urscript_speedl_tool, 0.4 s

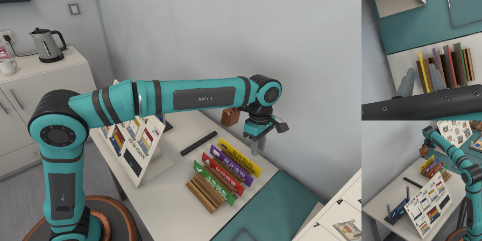R 289 509 432, 17 96 -21, -78 0 -62, 32. Base. Camera 716, 2 66 75, 100 -3 0

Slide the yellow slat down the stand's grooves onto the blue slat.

speedl(in_tool([0.012, -0.002, 0.008, 0.00, 0.00, 0.00]), a=5)
rq_move(181)
set_base([0.000, 0.000, 0.000])
